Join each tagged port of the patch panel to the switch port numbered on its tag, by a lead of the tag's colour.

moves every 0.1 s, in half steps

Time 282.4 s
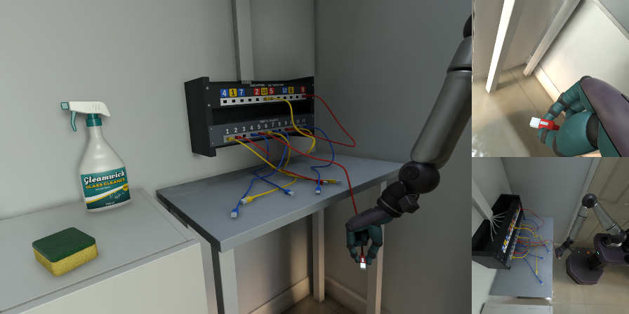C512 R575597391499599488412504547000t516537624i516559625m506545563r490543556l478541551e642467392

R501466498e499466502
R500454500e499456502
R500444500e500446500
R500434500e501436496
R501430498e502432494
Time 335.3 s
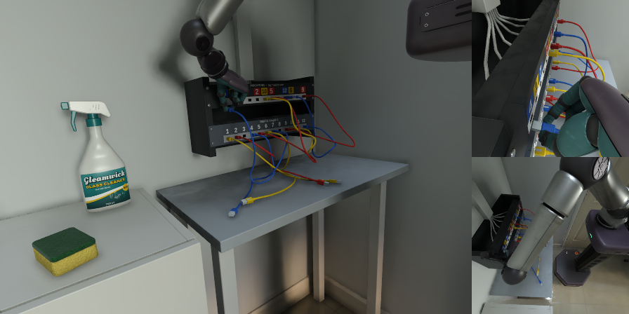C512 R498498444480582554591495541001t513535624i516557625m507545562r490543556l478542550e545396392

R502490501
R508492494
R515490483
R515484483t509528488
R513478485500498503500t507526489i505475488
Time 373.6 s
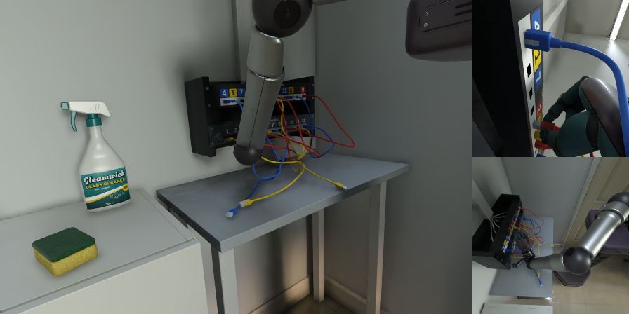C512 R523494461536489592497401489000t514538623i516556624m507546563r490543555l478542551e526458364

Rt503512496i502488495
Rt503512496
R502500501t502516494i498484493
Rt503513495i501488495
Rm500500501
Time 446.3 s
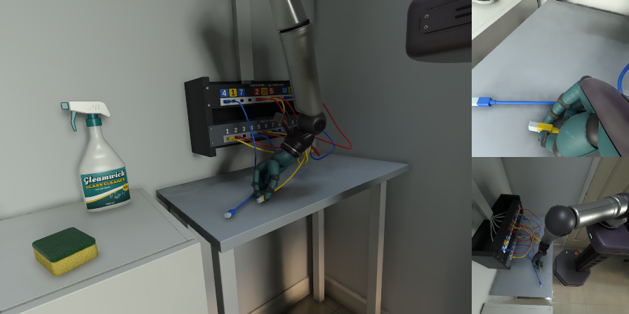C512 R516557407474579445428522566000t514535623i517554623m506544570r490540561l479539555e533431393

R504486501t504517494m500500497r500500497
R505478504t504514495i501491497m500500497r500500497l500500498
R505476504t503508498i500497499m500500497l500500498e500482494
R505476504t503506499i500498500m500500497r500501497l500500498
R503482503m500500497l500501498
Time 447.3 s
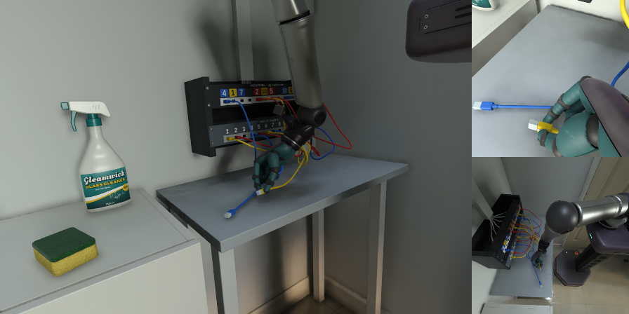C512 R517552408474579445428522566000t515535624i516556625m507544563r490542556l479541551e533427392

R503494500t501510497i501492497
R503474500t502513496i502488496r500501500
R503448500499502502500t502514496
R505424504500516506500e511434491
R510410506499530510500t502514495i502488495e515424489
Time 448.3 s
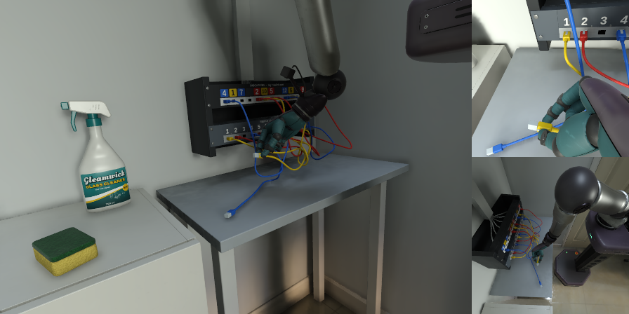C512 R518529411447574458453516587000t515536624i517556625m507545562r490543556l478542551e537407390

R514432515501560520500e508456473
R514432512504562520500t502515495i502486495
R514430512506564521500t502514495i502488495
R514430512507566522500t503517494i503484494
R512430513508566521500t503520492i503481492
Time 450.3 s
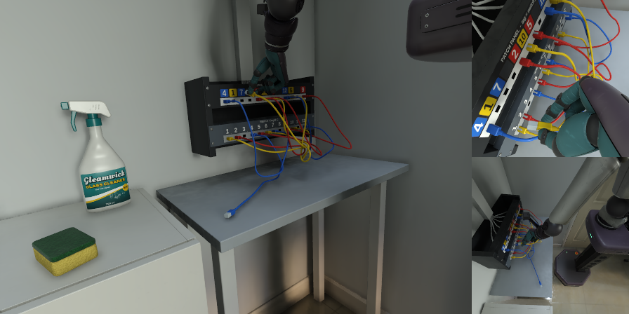C512 R516489434430568524566547558000t515537624i522555625m507545562r490544555l478542550e568366377

R497504516451492529500t506527488i503474487l500500501
R498504514458494530500t507529486i499472484
R498504514461496529500t510529486
R499506513461498529500i505472485l501500500
R500508516462500531500
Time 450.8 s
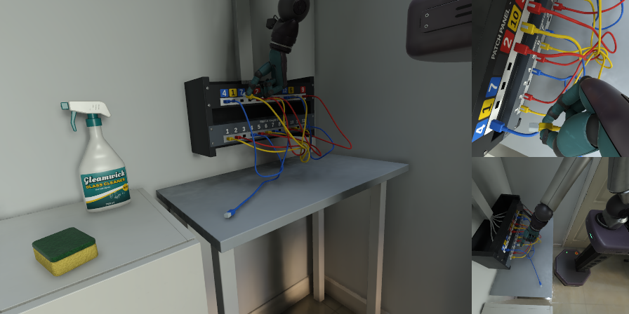C512 R515491436418557503553574541000t513537623i517555625m507545562r490544555l478542551e584367396

R497508519458504535500
R494510522456506541500
R488510529455508545500t510524490i504478490
R484510536459510547500
R479510545470510535500t510527487i505475487
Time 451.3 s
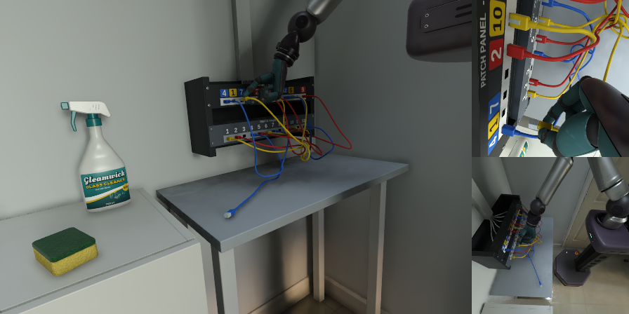C512 R512493441405532494531594514000t517537624i516556625m507545562r490544555l478542551e614388424

R473508548t507521491i504481491
R478506537t504512495i502488495e517558529
R486504519t502512496e499526513
Rt501512496e496508505
hold
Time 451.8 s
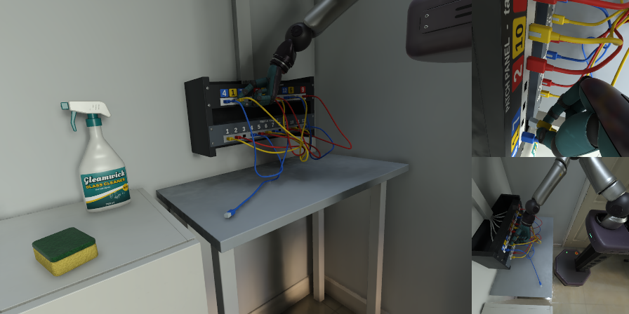C512 R508494446404526494526596508000t518536624i516556625m507545562r490544555l478542551e621401431

hold
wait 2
Rt501513495
R500498497
hold
hold
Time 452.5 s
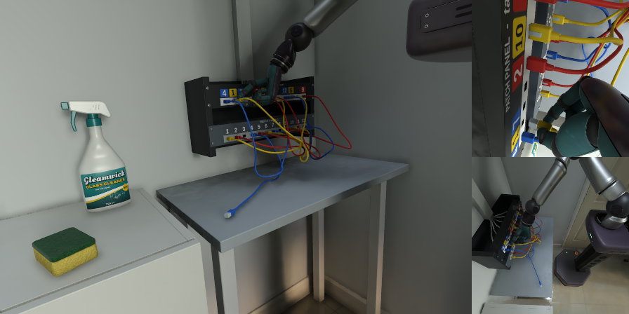C512 R508494446404526494526596508000t517536624i516556625m507545562r490544555l478542551e621401431

hold
R500500497502500504500t501513496i502487495
R498500499505500510500
R498502499505498512500
R497502500506498511500
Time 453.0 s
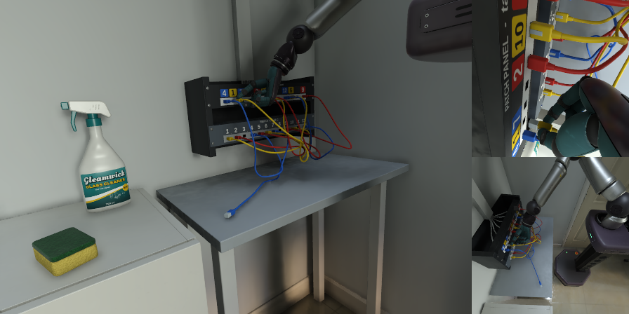C512 R508494446403522494521597510000t516536624i516556625m507545562r490544555l478542551e621402432

R497500500
R497500503
hold
hold
hold
hold
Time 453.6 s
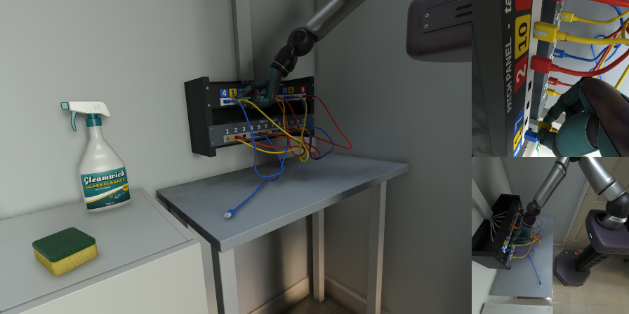C512 R507494447402520494519597512000t516536624i516556625m507545562r490544555l478542551e622404433

R503498497500504503500t500513496
R504500495499506504500
R503500497
R501500498
hold
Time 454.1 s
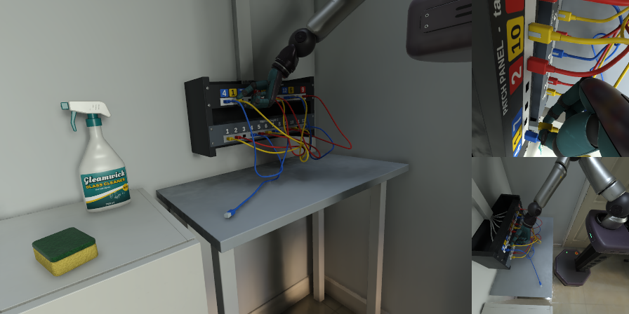C512 R507494447402518497518598511000t514536624i516556625m507545562r490544555l478542551e621403432

R500498500t503513495
R500498500
hold
hold
hold
R503500497495500503500
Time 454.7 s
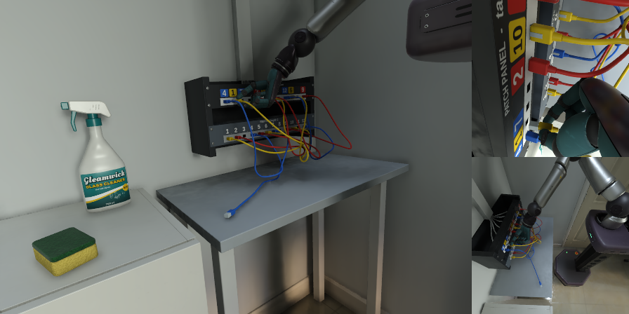C512 R507494447402518497518598511000t514536624i516556625m507545562r490544555l478542551e622403432

R503500497489500506500
R504502498485502508500
R505502497484502510500
R504502495484502510500
R504502495485502511500
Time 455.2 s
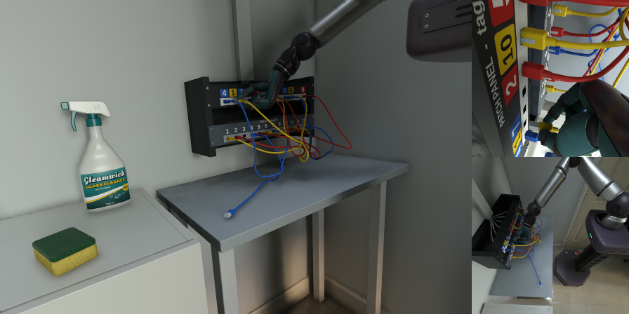C512 R508495447401513496513599502000t514536624i516556625m507545562r490544555l478542551e629413435

R503502497485502511500
R503502497485502511500
R503502497484502510500
R503502497485502508500
R500500500
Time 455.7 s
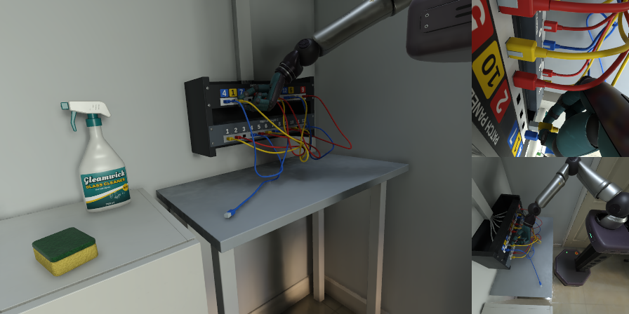C512 R508495447400506496506599491000t514536624i516556625m507545562r490544555l478542551e636425436

R496498505
R495498506499500502500
R497500503
hold
Rt504513496
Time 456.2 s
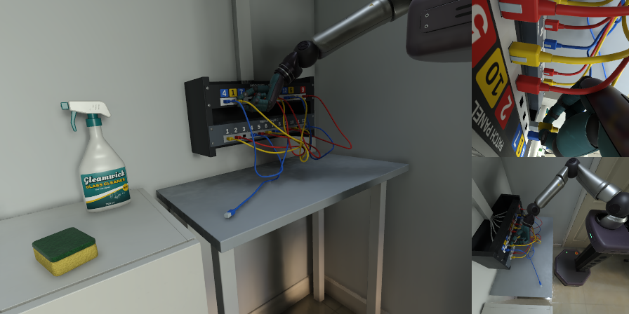C512 R507495448400504496505599488000t514536624i516556625m507545562r490544555l478542551e637428436

R501498498
Re497494500
hold
hold
hold
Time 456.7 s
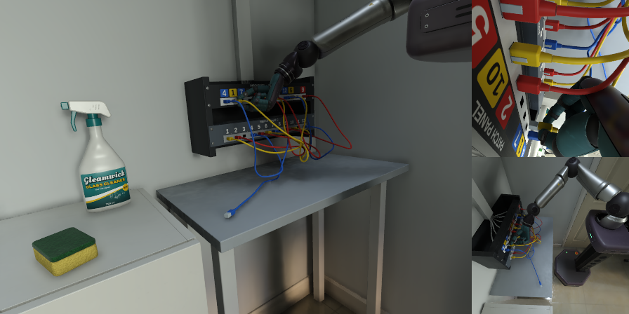C512 R507495448400504497505599489000t515536624i516556625m507545562r490544555l478542551e636427436

hold
R498494499508498485500
R497490500514498472500
R496488502514498472500
R495490503
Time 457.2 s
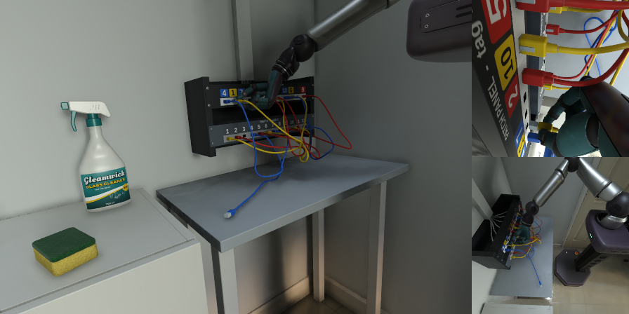C512 R507495448401515496515599494000t515536624i516556625m507545562r490544555l478542551e630416436

R498494506
R498496506
hold
Rt504516494i503484493
Rt504520493i503481492
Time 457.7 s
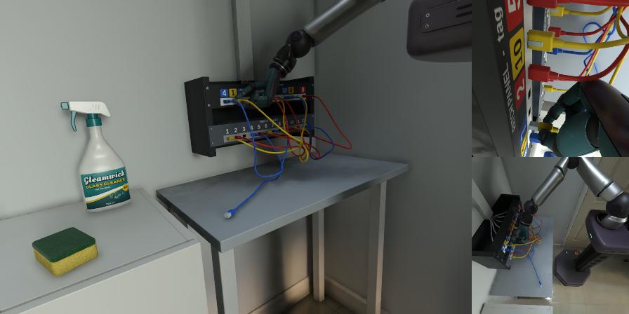C512 R507494448402518496518598495000t514536624i516556625m507545562r490544555l478542551e627413435

Rt505523491i504478490
Rt504526489i502475488
Rt504526487i497473485
Rt506527486i502470483
Rt507521491i504476488
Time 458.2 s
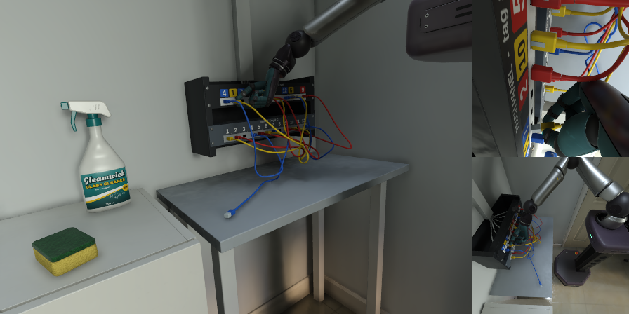C512 R506494449402518496518598495000t510539622i517556625m507545562r490544555l478542551e627413435

Rt507512496i502485494m500500499
Rt509510497i502487495
Ri502488495
Rt508512496m500500501
hold
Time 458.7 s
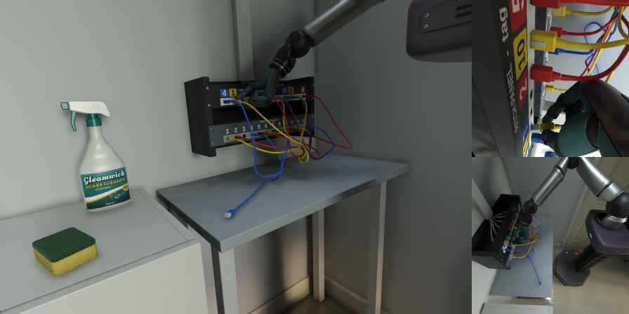C512 R506494449402518496518598495000t511538623i517556625m507545562r490544555l478542551e627413435

hold
R506498490
R510498485
hold
hold
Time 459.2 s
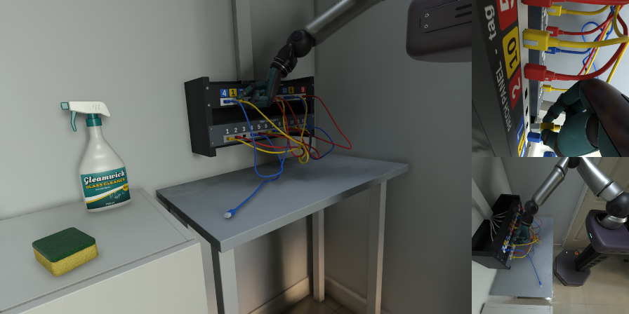C512 R507494448402518496518598495000t511538623i517556625m507545563r490544555l478542551e628412435

hold
R500500500
hold
hold
hold
R501498498494502500500
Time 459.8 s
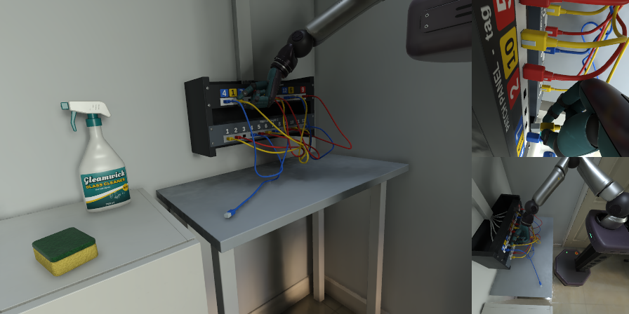C512 R507494447402518496518598495000t511538623i517556625m507545563r490544555l478542551e628412435

R501498498489506501500
R501498498485510502500
R501498496485510502500t505513496
R501498496485510502500
R501498496485510502500
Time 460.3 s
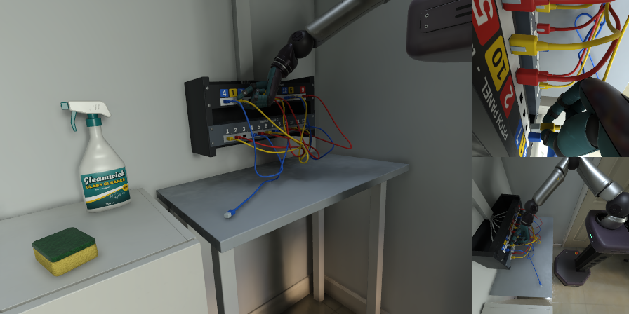C512 R507494447401517500517598486000t511538623i517556625m507545563r490544555l478542551e629415435

R500498497483510504500
R500498497485510502500
R498498499
R499498502
hold
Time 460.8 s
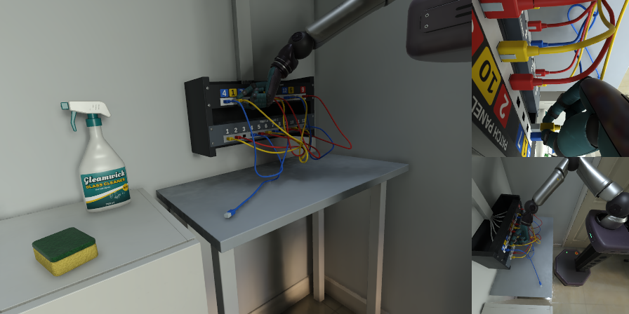C512 R507494448401516504514596476000t511538623i517556625m507545563r490544555l478542551e630417436

R500498500499500502500
hold
hold
hold
R499502502495502509500
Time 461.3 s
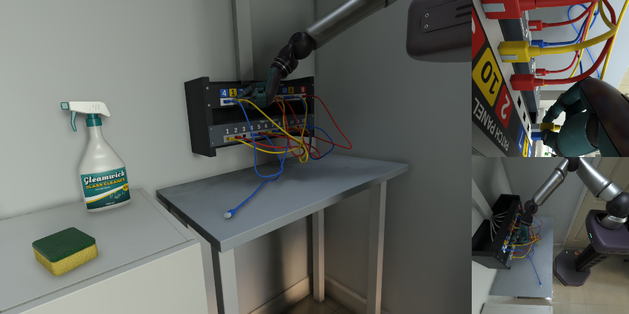C512 R507494448401515504514596475000t511538623i517556625m507545563r490544555l478542551e631418436

R499504504491504516500
R500504506491506516500
R499502504
R497500503499502504500
R496500505
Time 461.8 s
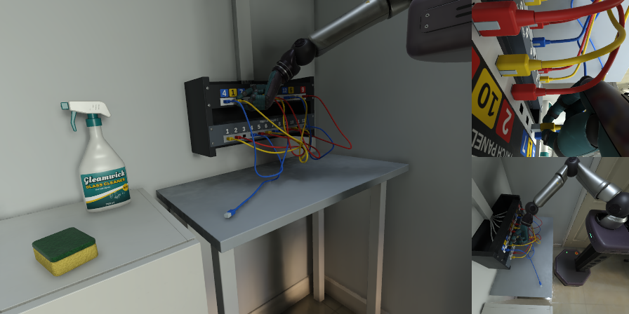C512 R507495449400508506506595471000t511538623i517556625m507545563r490544555l478542551e635426436

R496498505
Rt506515494i502483493
Rt507518493i503480491
Rt507521491i504477489
Rt508524490i505474488
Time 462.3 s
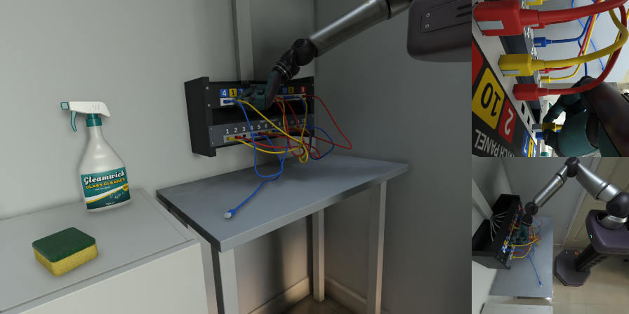C512 R506495449400508506506595471000t509539622i517556625m507545563r490544555l478542551e634426437

Rt509526488i505471485
Rt509527487i505470484
hold
Rt510527487
Rt511524490i504473486
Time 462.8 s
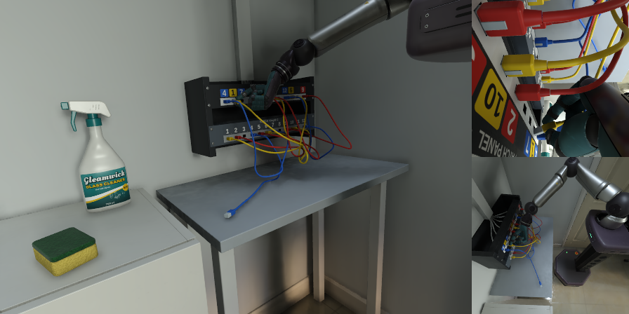C512 R506495450400508506506595471000t507540622i517555625m507545563r490544555l478542551e634426437

Rt513526488i505471484
hold
hold
R505498491t514526488e498492499
R509498484e503486497
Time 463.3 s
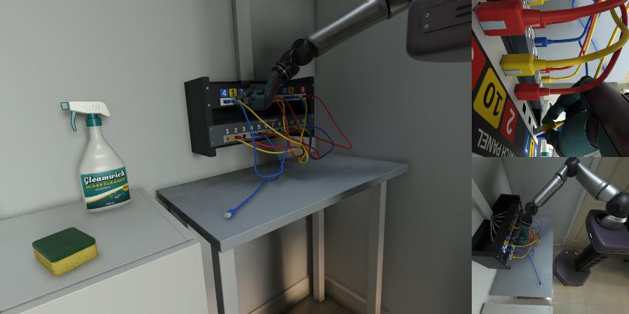C512 R506494449400508506506596471000t507540622i517555625m507545563r490544555l478542551e634426436

hold
R505498491t514520492i503478489
Rt514512496i502486494m500500499
Rt513510497i501488495
Rt512511497
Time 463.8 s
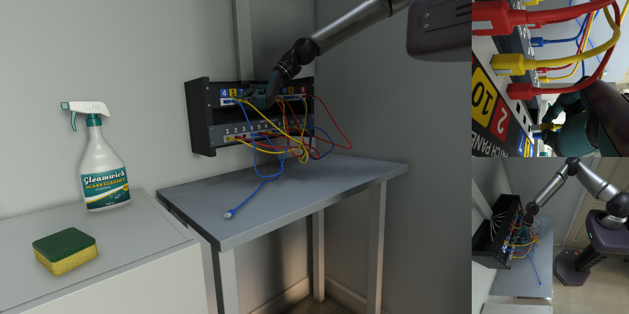C512 R507494448400508506506596471000t511538623i518556625m507545562r490544555l478542551e635424436

Rt509513496
Rt504513496i501486495m500500501
hold
R500500497501500498500
R501500496503498497500
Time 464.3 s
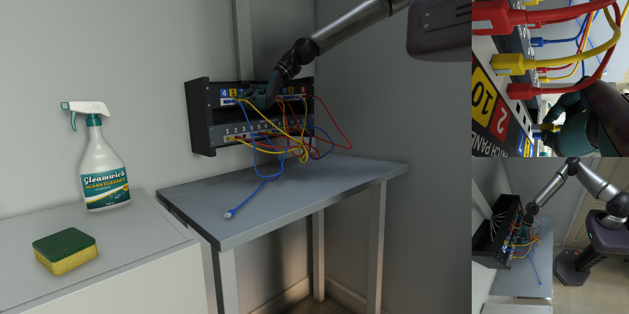C512 R507494448400508506506596471000t511537623i516556625m507545563r490544555l478542551e635424436

R501498493505498494500
R499498492505498494500
R500498494505500494500
R500498497
R498498499
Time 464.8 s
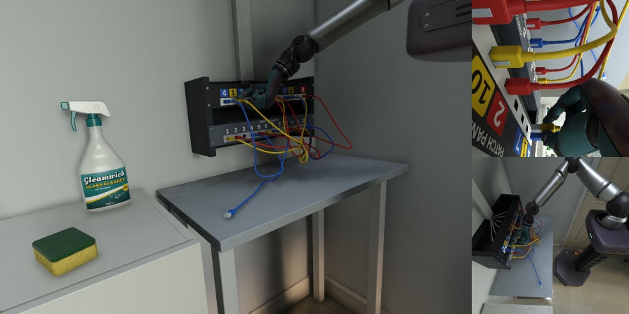C512 R507495447401511506509596474000t511537623i516556625m507545563r490544555l478542551e632420436

hold
hold
hold
R502498504
R501498508
R501498508
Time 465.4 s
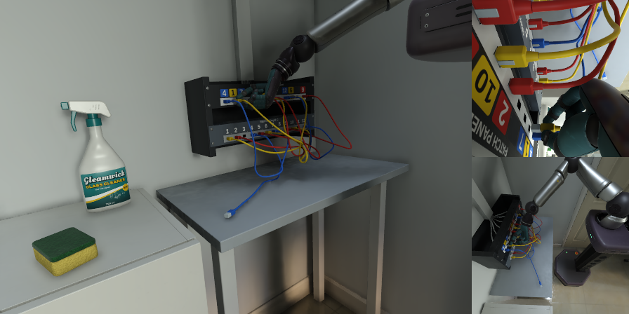C512 R507494448401511506510596474000t511537623i516556625m507545563r490544555l478542551e632420436

R499500507
R498500506
R498500506
R497498503
hold
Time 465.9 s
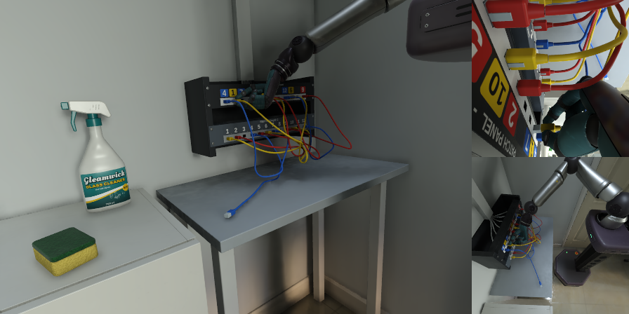C512 R506495450401512506510596474000t510537623i516555625m507545563r490544555l478542551e632421436

hold
R497498503t507516495i503484494
R495498506t507518494i503482493
R494498510t507522492i504478490
R492498512500500500500t508526489i505474487
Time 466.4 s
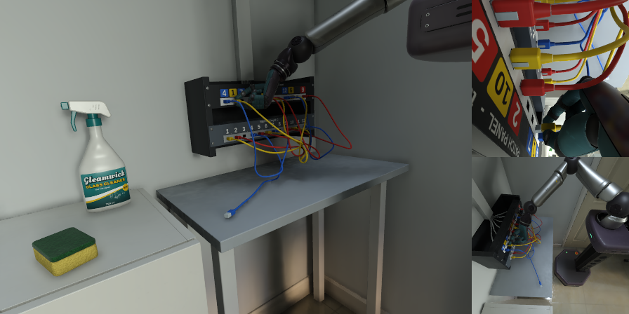C512 R506495450401512505510596474000t509539623i516556625m507545563r490544555l478542551e631421436

R492498512t509529487i506470484
R491496511t510532484i506467480
Rt511534481i507464477
R492496509t509528487i505470484
R495498506t504509497i502489496
R496498502t501498500i500501500
